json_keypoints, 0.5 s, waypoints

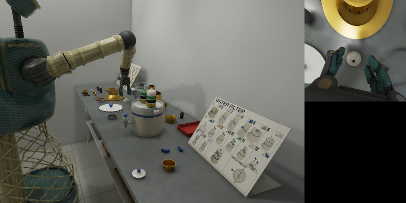R 785 -22 74, 0 0 -100, 99 -15 0, 66. Base. Camera -258 -1383 557, 68 66 -31, 71 -71 4
{"arm": {"points": [785.4, -22.1, 194.3, 742.8, -15.3, 74.4, 827.5, -28.5, 74.2]}, "base": [0.0, 0.0, 0.000]}

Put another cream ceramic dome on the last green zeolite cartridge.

{"arm": {"points": [782.6, -43.4, 147.3, 740.4, -36.8, 27.2, 825.2, -50.1, 27.3]}, "base": [0.1, 0.0, 0.001]}
